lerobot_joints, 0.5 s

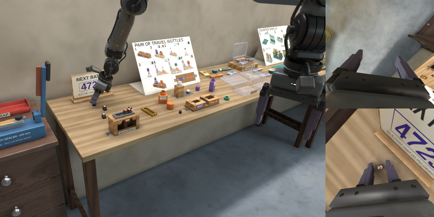R joints -11 62 -109 44 25 -14 7, -95 -769 33, 8 -46 -88, -99 -17 0, 35. L joints 93 -3 -112 80 -69 7 -29, 459 -60 328, 0 -1 -100, -38 -93 0, 94. Torso joints 643. Base. Camera 990 -262 620, -87 -12 -47, -17 98 5
{"right_j1.pos": -11.5, "right_j2.pos": 62.4, "right_j3.pos": -109.1, "right_j4.pos": 44.2, "right_j5.pos": 25.5, "right_j6.pos": -14.5, "right_j7.pos": 7.3, "right_grip.pos": 37, "left_j1.pos": 92.9, "left_j2.pos": -3.3, "left_j3.pos": -111.5, "left_j4.pos": 79.5, "left_j5.pos": -68.8, "left_j6.pos": 6.7, "left_j7.pos": -28.6, "left_grip.pos": 100, "t1.pos": 642.8, "forward.pos": 0.0, "left.pos": 0.0, "turn_left.pos": 0.0}

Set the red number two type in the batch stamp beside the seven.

{"right_j1.pos": -11.5, "right_j2.pos": 62.1, "right_j3.pos": -108.7, "right_j4.pos": 43.5, "right_j5.pos": 24.9, "right_j6.pos": -14.0, "right_j7.pos": 7.9, "right_grip.pos": 0, "left_j1.pos": 92.9, "left_j2.pos": -3.3, "left_j3.pos": -111.5, "left_j4.pos": 79.5, "left_j5.pos": -68.8, "left_j6.pos": 6.7, "left_j7.pos": -28.5, "left_grip.pos": 100, "t1.pos": 642.8, "forward.pos": -0.1, "left.pos": 0.1, "turn_left.pos": 0.0}
